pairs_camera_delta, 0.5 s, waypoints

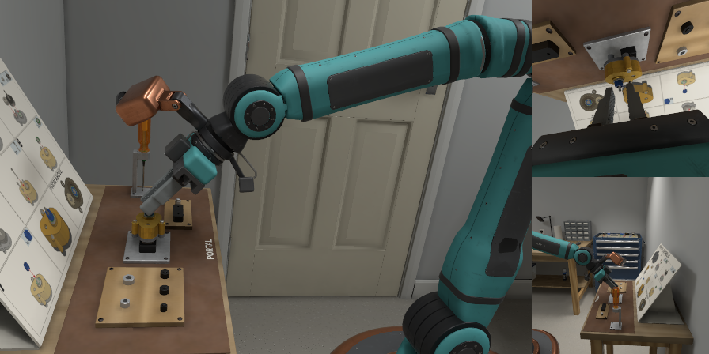R -184 40 819, -74 66 13, 18 38 -91, 20. Camera 433, 11 -92 -36

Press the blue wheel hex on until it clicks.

position x=+0 y=+2 z=+1 grip=-20
